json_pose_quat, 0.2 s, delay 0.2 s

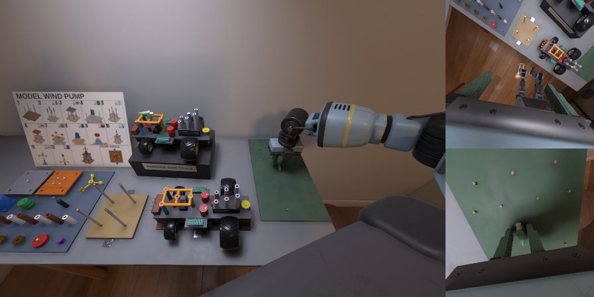R 505 -388 28, 0 0 -100, -33 -94 0, 30. L 367 225 464, 0 0 -100, 0 -100 0, 110. Base. Head -20 45. Camera 190 -28 535, 67 -24 -71, -34 -94 0
{"right": {"position": [0.505, -0.388, 0.028], "rotation": [0.002, -0.986, 0.169, -0.001], "gripper": 0.030}, "left": {"position": [0.367, 0.225, 0.464], "rotation": [0.000, -1.000, 0.000, 0.000], "gripper": 0.110}, "base": [0.000, 0.000, 0.000], "head": [-0.348, 0.785]}

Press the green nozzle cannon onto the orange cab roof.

{"right": {"position": [0.506, -0.388, 0.028], "rotation": [-0.001, -0.985, 0.172, 0.000], "gripper": 0.000}}
